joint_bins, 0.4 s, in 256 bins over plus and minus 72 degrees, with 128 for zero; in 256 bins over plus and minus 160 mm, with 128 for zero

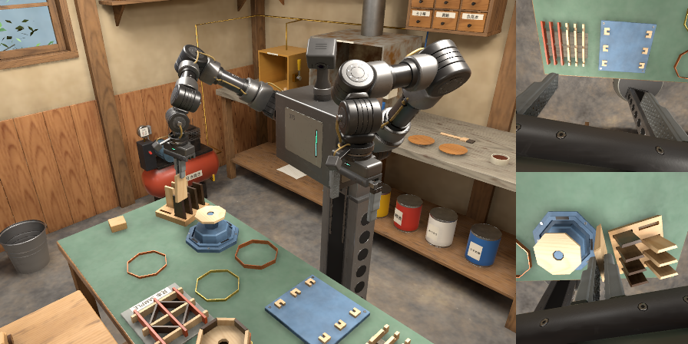R joints 126 21 -122 104 -67 24 -35, 531 -200 250, 5 -5 -100, 39 -92 6, 8. L joints -5 140 11 102 -78 49 115, 380 506 425, 0 0 -100, 0 -100 0, 110. Torso joints 735. Base. Camera 973 1084 920, -46 -77 -45, -85 53 -3

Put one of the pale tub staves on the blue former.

129 119 129 130 133 127 97 0 128 128 128 128 128 128 128 255 128 128 128 128
